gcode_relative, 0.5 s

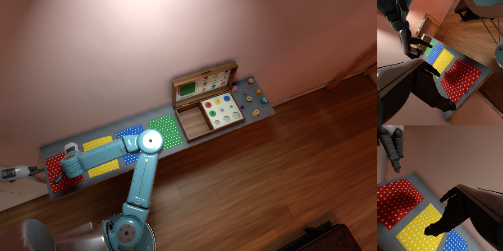R 460 -104 151, 0 0 -100, 99 14 0, 53, tips 15 0 125, 16 92 126, 6 44 74. L 467 98 143, 22 -2 -97, 9 100 0, 55, tips 15 1 125, 15 -94 126, 6 -44 74. Base. Camera 78 -376 1136, 31 -23 -92, -40 -91 9

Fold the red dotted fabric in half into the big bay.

T1 G91 G1 X3.9 Y19.7 Z-10.7 A0.0 B0.0 C-0.5 S24.0
T1 M100 (thumb) 0.1 14.8 0.5
T1 M100 (index) 0.0 -15.9 0.5
T2 G91 G1 X-0.2 Y-2.0 Z-8.8 A0.5 B-1.3 C-15.4 S23.7
T2 M100 (thumb) 0.1 -16.2 0.0
T2 M100 (index) 0.0 17.8 0.3
